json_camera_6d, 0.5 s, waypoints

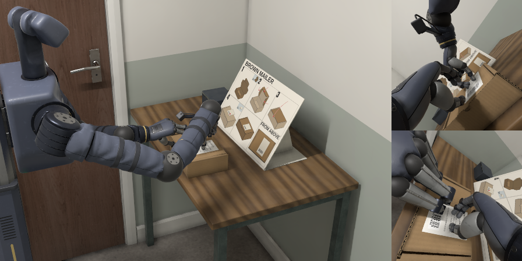R 26 50 2050, 1 87 50, -10 -50 86, 19, tips 15 31 124, 24 65 125, 6 64 125, -10 40 66, -21 39 60. L -51 37 2021, 61 37 70, -72 62 31, 33, tips 14 -23 124, 23 -71 125, 7 -71 125, -10 -40 66, -21 -39 60. Base. Camera 1140, 0 -87 -49
{"right": {"position": [0.026, 0.050, 2.050], "rotation": [-0.995, 0.057, -0.084, -0.102, -0.496, 0.862], "gripper": 0.019, "thumb": [0.015, 0.031, 0.124], "index": [0.024, 0.065, 0.125], "middle": [0.006, 0.064, 0.125], "ring": [-0.010, 0.040, 0.066], "little": [-0.021, 0.039, 0.060]}, "left": {"position": [-0.051, 0.037, 2.021], "rotation": [0.314, 0.695, -0.646, -0.723, 0.616, 0.311], "gripper": 0.033, "thumb": [0.014, -0.023, 0.124], "index": [0.023, -0.071, 0.125], "middle": [0.007, -0.071, 0.125], "ring": [-0.010, -0.040, 0.066], "little": [-0.021, -0.039, 0.060]}, "base": [0.000, 0.000, 0.000]}

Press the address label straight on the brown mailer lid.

{"right": {"position": [-0.001, 0.044, 2.034], "rotation": [-0.995, 0.054, -0.086, -0.102, -0.493, 0.864], "gripper": 0.021, "thumb": [0.015, 0.029, 0.124], "index": [0.024, 0.064, 0.125], "middle": [0.006, 0.064, 0.125], "ring": [-0.010, 0.040, 0.066], "little": [-0.021, 0.039, 0.060]}, "left": {"position": [-0.087, -0.022, 2.050], "rotation": [0.439, 0.612, -0.657, -0.787, 0.616, 0.048], "gripper": 0.040, "thumb": [0.014, -0.019, 0.124], "index": [0.023, -0.074, 0.125], "middle": [0.007, -0.074, 0.125], "ring": [-0.010, -0.040, 0.066], "little": [-0.021, -0.039, 0.059]}, "base": [0.000, 0.000, 0.000]}
